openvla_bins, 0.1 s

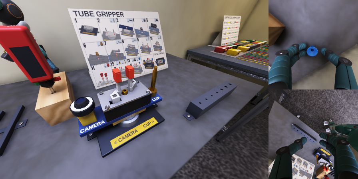R 329 -114 83, 0 79 61, -31 58 -75, 34, tips 0 -26 145, 12 25 147, -12 25 147. L -394 -55 422, 0 79 61, -97 -15 20, 40, tips 0 29 145, 12 -27 146, -12 -28 147. Base. Head 0 38. Camera 237, 0 -79 -61

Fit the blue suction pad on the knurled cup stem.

128 128 128 128 128 128 68 128 128 128 128 128 128 128 128 128 128 128 128 128 128 128 55 128 127 128 128 128 128 128 129 128 128 128 128 128 128
